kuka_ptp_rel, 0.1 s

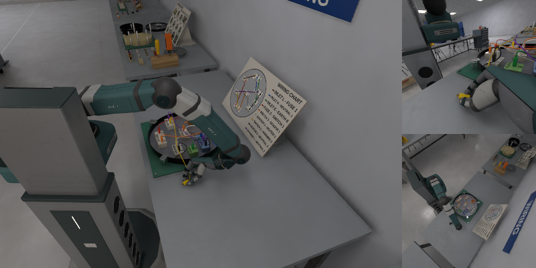R joints 92 71 70 99 -118, 7 -387 12, -51 56 -65, 74 68 1, 2, tips 17 34 124, 16 58 125, 6 44 66. Torso joints 625. Base. Camera -599 -454 766, 76 2 -65, 2 -100 0

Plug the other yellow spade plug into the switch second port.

PTP_REL {A1 -0.04, A2 2.54, A3 -3.38, A4 3.18, A5 2.53}
GRIP(0.0)
